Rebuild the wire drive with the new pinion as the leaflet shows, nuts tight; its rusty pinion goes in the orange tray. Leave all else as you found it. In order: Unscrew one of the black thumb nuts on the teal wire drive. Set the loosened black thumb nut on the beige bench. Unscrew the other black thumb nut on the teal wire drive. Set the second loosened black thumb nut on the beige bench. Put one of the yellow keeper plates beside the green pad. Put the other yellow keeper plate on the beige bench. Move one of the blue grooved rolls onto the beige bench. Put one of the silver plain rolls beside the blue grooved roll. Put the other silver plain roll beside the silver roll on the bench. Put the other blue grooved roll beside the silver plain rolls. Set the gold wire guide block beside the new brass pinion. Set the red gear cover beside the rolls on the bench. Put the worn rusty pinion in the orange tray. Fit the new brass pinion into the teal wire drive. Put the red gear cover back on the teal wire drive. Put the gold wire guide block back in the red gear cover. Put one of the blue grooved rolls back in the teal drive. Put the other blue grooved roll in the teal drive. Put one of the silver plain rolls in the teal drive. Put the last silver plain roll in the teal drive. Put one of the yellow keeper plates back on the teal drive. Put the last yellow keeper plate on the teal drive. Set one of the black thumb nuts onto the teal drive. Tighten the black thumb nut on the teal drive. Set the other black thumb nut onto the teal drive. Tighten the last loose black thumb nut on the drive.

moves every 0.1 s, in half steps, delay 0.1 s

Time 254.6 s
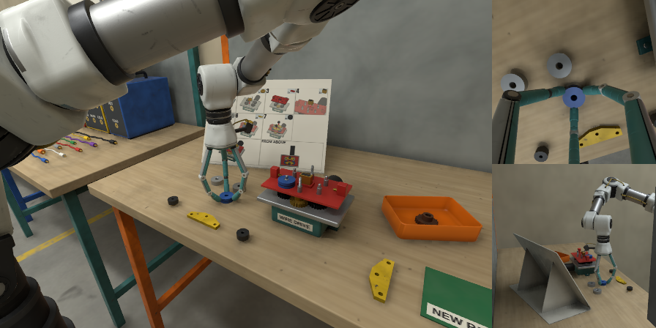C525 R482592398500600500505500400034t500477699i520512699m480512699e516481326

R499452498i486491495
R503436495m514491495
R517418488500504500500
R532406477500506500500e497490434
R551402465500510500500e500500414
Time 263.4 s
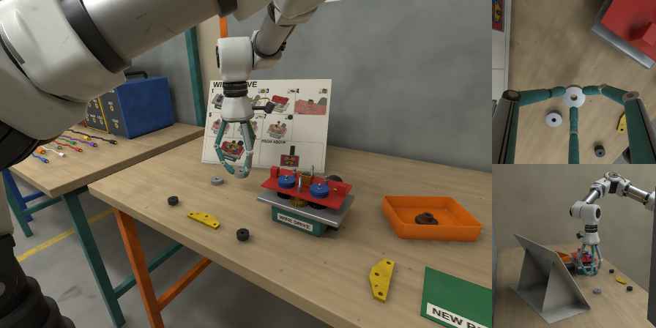C525 R493577408501600500443500418033t500477699i520511699m480511699e513474327

R575418442500518500500
R585428436498520500500
R590442431498520500500e503522417
R595452428498522500500
R598466424498522500500
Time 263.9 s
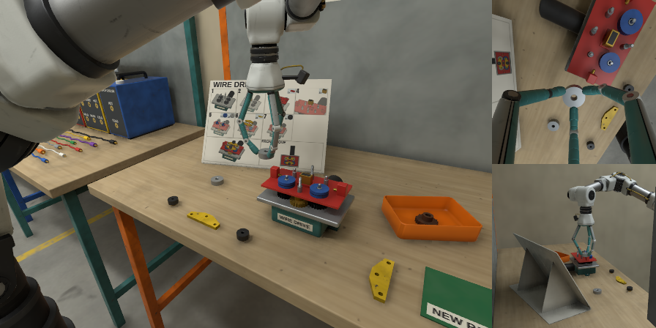C525 R511559395500600500432500427033t500477699i520511699m480511699e514475307

R598474424498522500500
R593488429498520500500
R585500436499518498500e503540453
R565514449499514498500
R546524463499510498500
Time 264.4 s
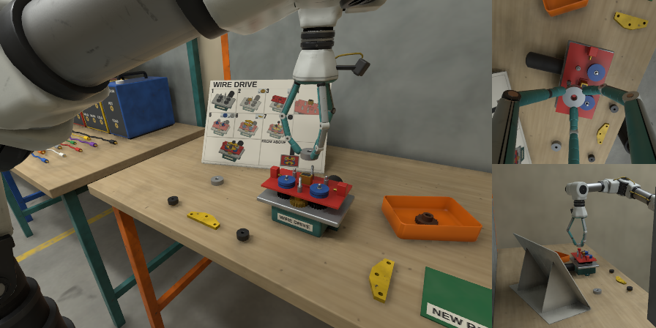C525 R533555379499600500421500439033t500477699i520511699m480511699e514482292

R523532481
R508530492
R499520498
hold
hold
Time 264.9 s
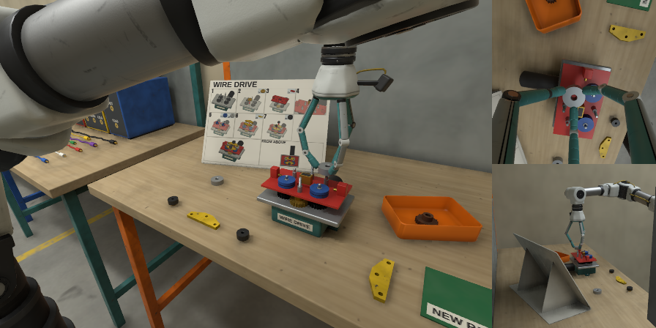C525 R540562374500600499418500443033t500477699i520511699m480511699e514486289

hold
R498504501
R498510501
R498516501
R498516501
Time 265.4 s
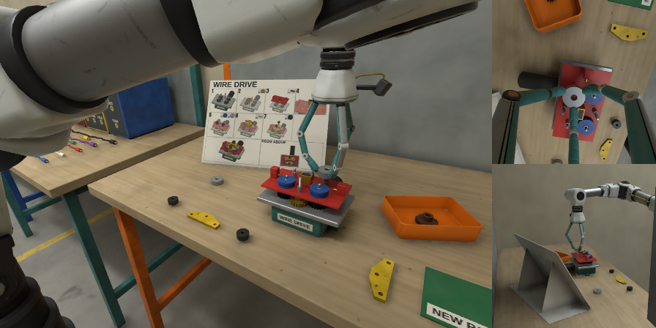C525 R540564374500600499418500443033t500477699i520511699m480511699e515487289

R496514499
R496514499
R496518499m515493495
R496522499
R496516499
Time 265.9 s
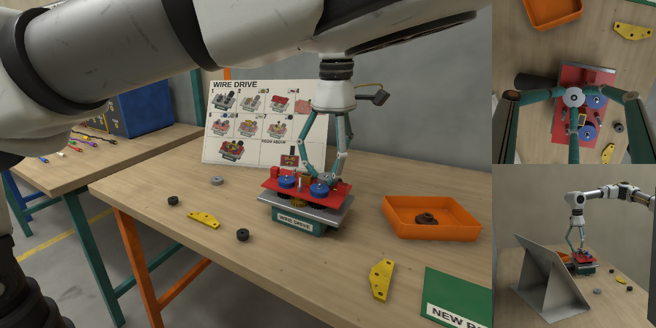C525 R540569375500600499418500443033t500477699i520511699m480511699e515488289

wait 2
Rt500507498i489494497m510494497
R498496500t500502499i496498499m504498499
Rt500499500i501500500m499500500
R498494501t500499500i501501500m499501500
R496486501t500498500i501501500m499501500
R496474499t500498500i502501500m498501500
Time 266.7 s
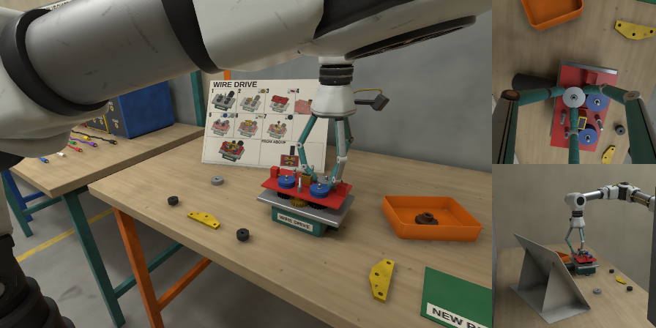C525 R540570374500600499418500443036t500476699i521512700m479512699e515488289

R496458499
R496450499t500498500i503502500m497502500
R490450506t500497501i503502500m497502500
R478456513500496500500
R459468527500492500500e500486516
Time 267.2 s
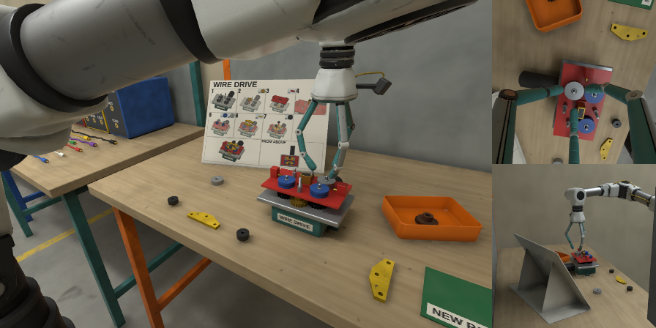C525 R540562375500600500418500443044t500472699i525514700m475514699e514486289

R439480543500490500500t500499500e502484527
R419492557500488500500e503478542
R406500568500486500500e502470554
R397508572500484500500e502470562
R394512574500484500500
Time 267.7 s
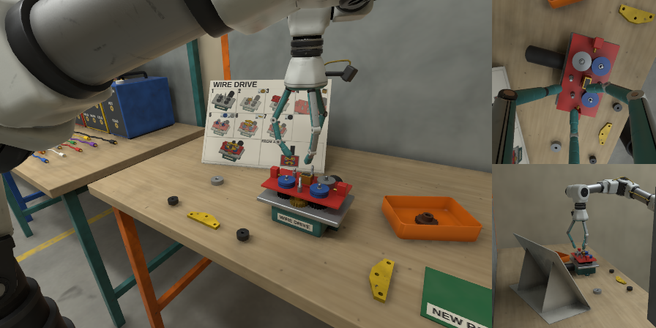C525 R526558385501600500423500436047t500470700i526515700m474515699e514480297

R394518574501484502500
R394524574501486502500
R397528572502486500500e495482585
R397532571502486500500e494490589
R399536571502486500500e491494592
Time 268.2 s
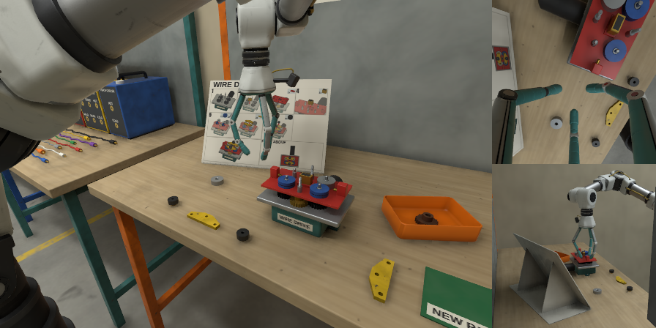C525 R502563402501600499431500427047t500470700i526515700m474515699e513472316

R400542569501486502500e485496599
R404550566502486500500e483502599
R412556562502488500500e484512595
R429558549502490500500
R446558537502492500500
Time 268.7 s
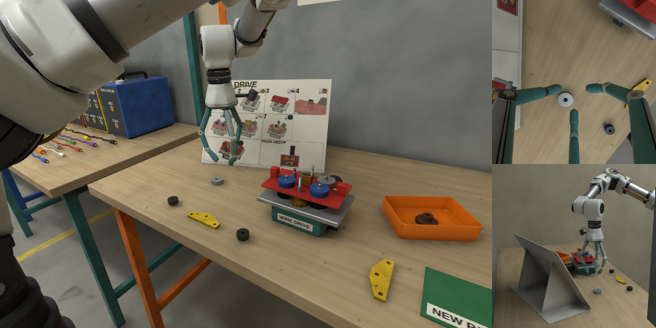C525 R480574417501600499440500420047t500470700i526515700m474515699e508470339

R466550521
R481538512
R493520504
hold
R498500500500500500500
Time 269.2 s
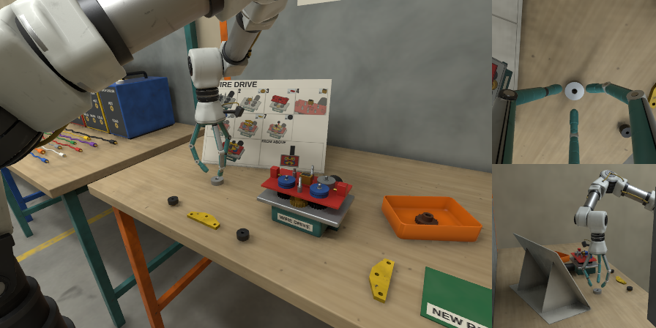C525 R473585423501600500443500418047t500470700i526515700m474515699e506473350

hold
hold
R497508497
R497516497
R497526497
R496526499
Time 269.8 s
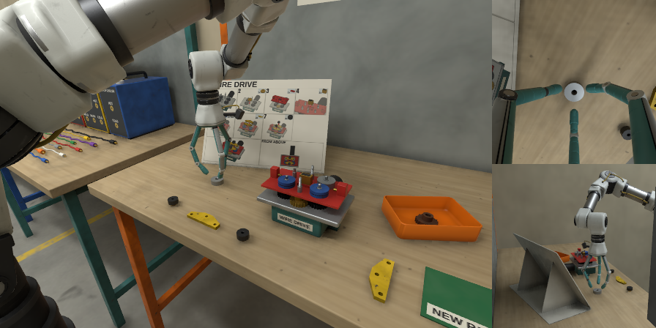C525 R473587423500600500443500418047t500470700i526515700m474515699e506474351

R496524499
R496518499t500503500i497499500m502499500e507522504
R498512500t500505500i495497500m504497500
R498506500t500505500
Rt500505500i495497500m504498500
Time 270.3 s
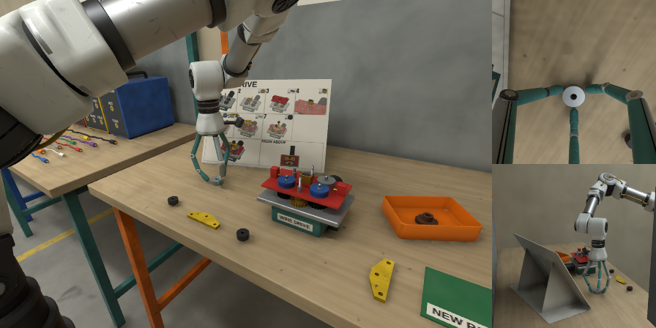C525 R473592423500600500443500418042t500473700i523514700m476514699e507477352

Rt500505500i495497500m504498500
Rt500501500i499500500m504498500
Rt500504499i495497498m504497499
Rt500508497i490494496m509495497
R498496500t500509497i489494496m510494496
R498486500
R499474498t500507498i490494497
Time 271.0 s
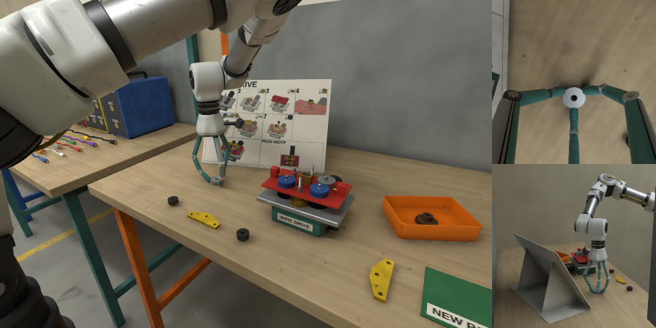C525 R473592423500600500443500418034t500477699i520511699m479512699e507477352

R506458493500498500500
R516446485500494500500
R535436471500490500500
R551428458500488500500t500509498i488493496m512493497
R568428446500486500500t500510497i486492495m513493496e525494403
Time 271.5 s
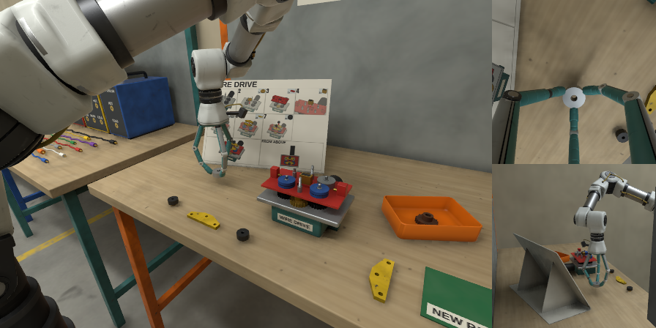C525 R476583420500600500445500416034t500477699i520511699m479512699e508473346

R578428440500484500500t500511497i486491495m514492496e524502397
R583434435498484500500e524514397
R585438434498482500500
R588442432498482500500
R590446431498482500500
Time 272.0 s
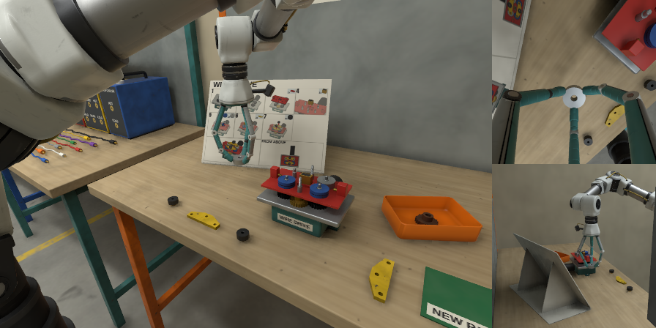C525 R494568407500600500456500410033t500478699i520511699m480512699e513474322

R591452429499484498500
R590458431499484498500
R583468435498484500500e506538430
R573480443498484500500e505538444
R555498457498488500500e505532462
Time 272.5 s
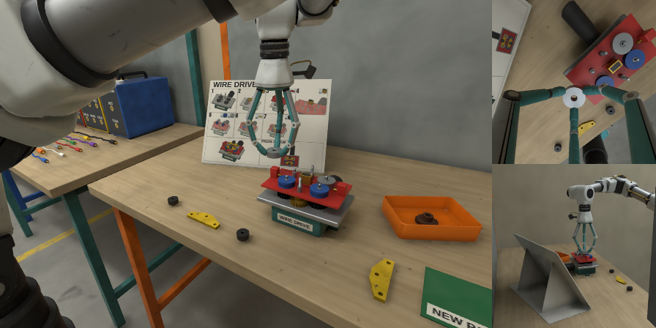C525 R515558391500600500468500405033t500478699i520511699m480512699e515478302

R537512472e502520474
R518522486
R504526493500498498500
R499518498
R496508499
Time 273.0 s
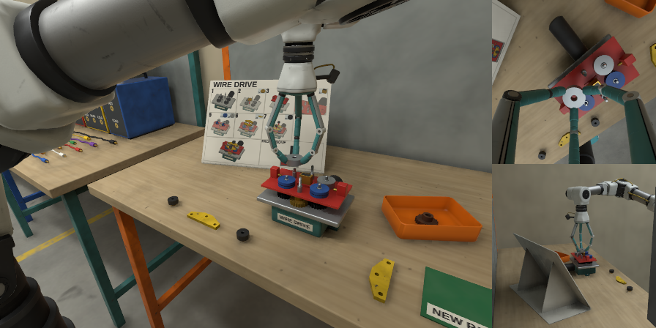C525 R524561385500600500474500403033t500478699i520511699m480512699e515483297

hold
hold
hold
R498502501
R500510502
R500514502
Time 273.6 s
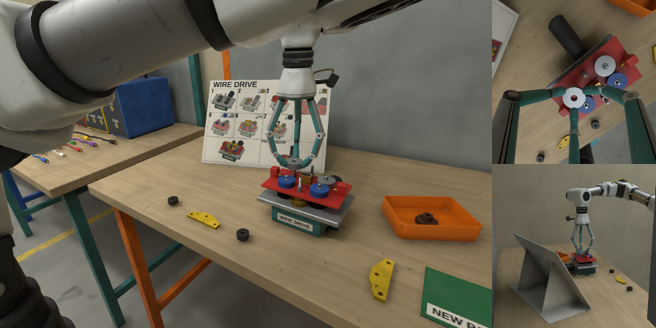C525 R524563385500600500474500403033t500478699i520511699m480512699e516484296

R500516502
R498514500
R496514499
R496518499i485492495m514491495
R496522499
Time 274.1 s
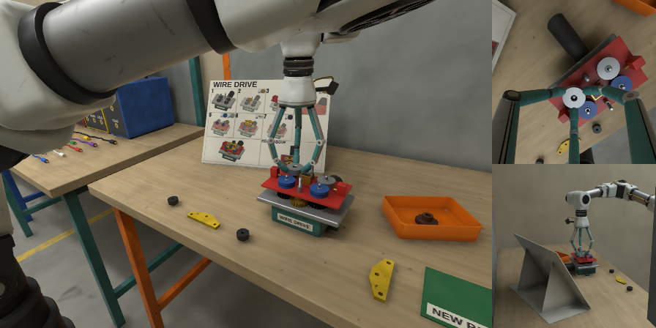C525 R525567386500600500474500403033t500478699i520511699m480512699e516485297

R498516500
hold
hold
Rt500507498i489494497m511494497
R498496500t500503499i496498499m504498499
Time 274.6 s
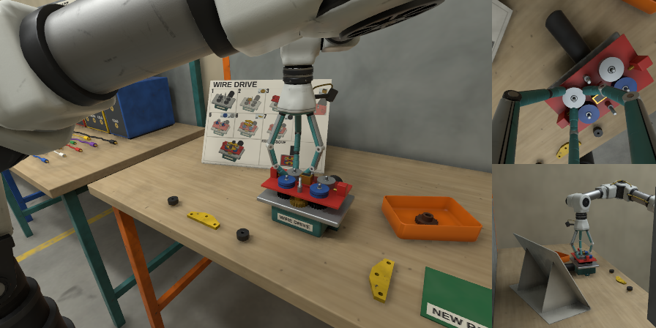C525 R525571386500600500474500403034t500477699i519512699m479512699e516485297

Rt500499500i501500500m499500500
R496494499t500499500i501501500m499501500
R496486499t500498500i502501500m499501500
R496474499t500498500i502501500m498501500
R496460499t500498500
R496450501t500498500i503501500m498501500
R488444499500502500500t500492500i507504500m494504500e497494495
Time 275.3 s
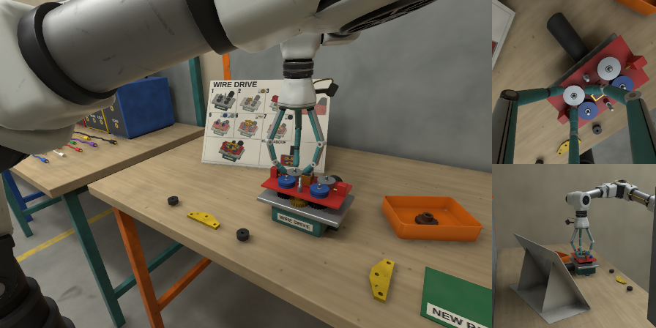C525 R525567386500600500474500403040t500474699i522513699m476513699e516484297

R478446497500506500500t500492500i507504500m494504500
R455464491500510500500t500494500i505503500m495503500
R431482488500514500500
R405506484498518500500
R390524480498520500500
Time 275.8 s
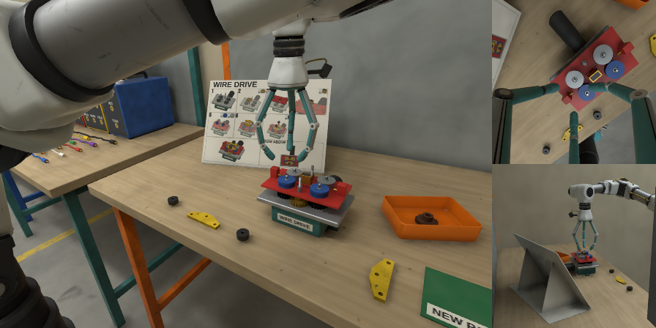C525 R518558384501600500469501405057t500465699i530517700m470517699e515482295

R383538481500520500500
R383546481500518502500e505514497
R386552479500518502500e505510505
R388558480500518502500e507508516
R393562483500518502500e506498526
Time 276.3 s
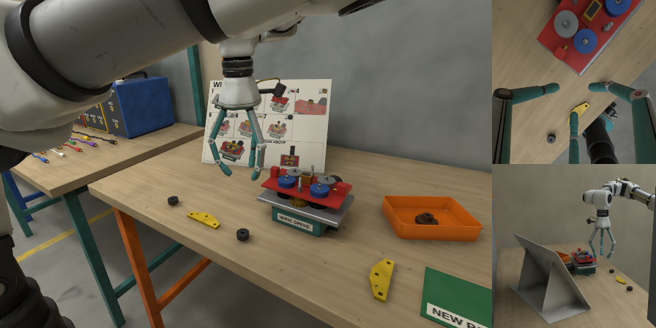C525 R493567380501600500455500411057t500465699i530518700m470518699e515482295

R399564485501518502500
R415562486501516502500
R431556488500512500500
R455546491
R472536496
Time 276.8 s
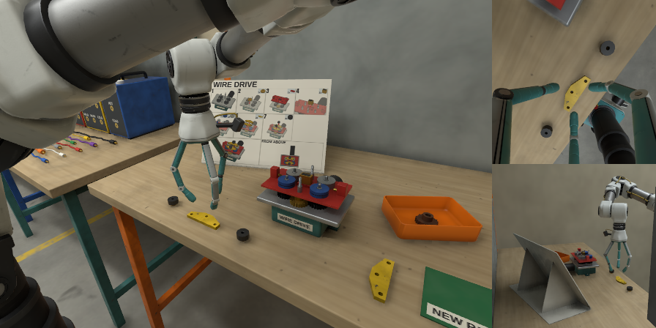C525 R472581376501600500444500417057t500465699i530518700m470518699e515479305

R486520497501502502500
hold
hold
hold
R498510501
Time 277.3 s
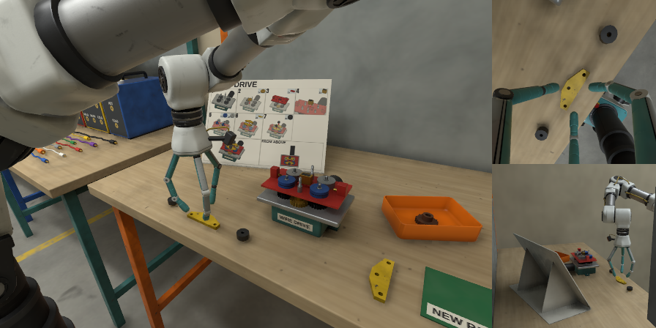C525 R469586375500600500442500418057t500465699i530518700m470518699e516480308

R498522500
R498530500
R498530500
R498526500
R498520500e503518505
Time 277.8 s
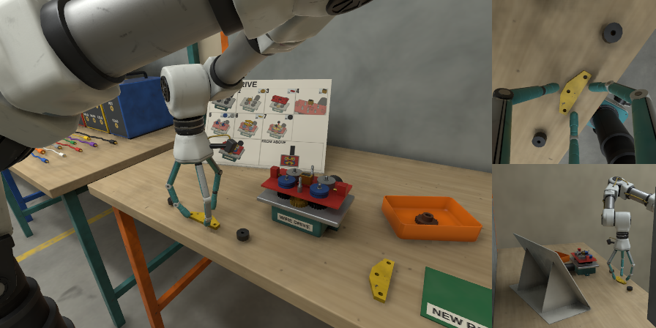C525 R469591375500600500442500418057t500465699i530518700m470518699e516481311

R498512500e502514500
Re504512493
hold
hold
hold
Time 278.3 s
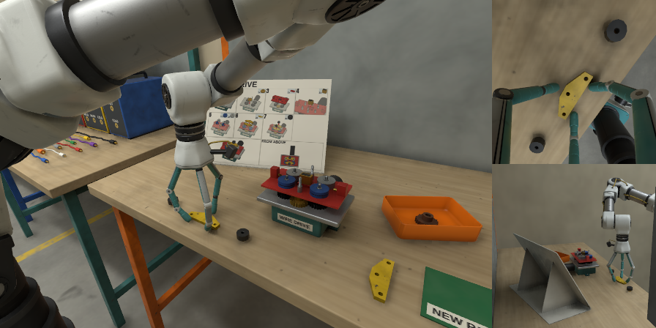C525 R469594375500600500442500418057t500465699i531517699m470517699e517482312

R498502500
R498500500t500502501i498499501m502499501
Rt500504500i496498500m504498500
Rt500505500
Rt500505500i495497500m504497500
Rt500505500m504498500
Rt500505500i496498500m504498500
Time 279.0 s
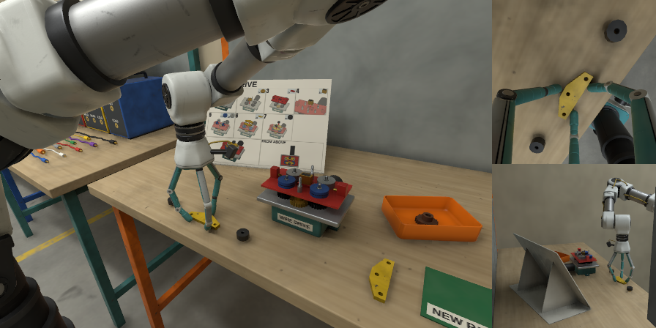C525 R469593375500600500442500418050t500470699i528516699m473516699e517482312

Rt500505500i496498500m504498500
Rt500499500m499500500
Rt500499500i496497500m499500500
Ri496497500
hold
Ri496497500
Rt500504499i496497499m504497499
Rt500508498i491495498m509494498
Rt500509498i491494498m509494498
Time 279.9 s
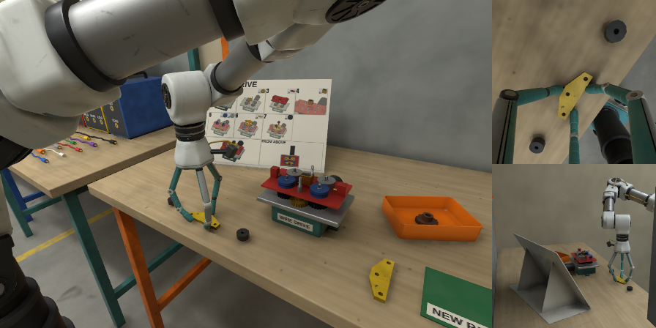C525 R469593375500600500442500418044t500472700i524514699m475515699e517482312

Rt500509498
Ri496494499m504495499
Ri497494499m503495499
Ri497493499m502494499
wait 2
R496492499
R496482499i498492498m501494499
R498468500
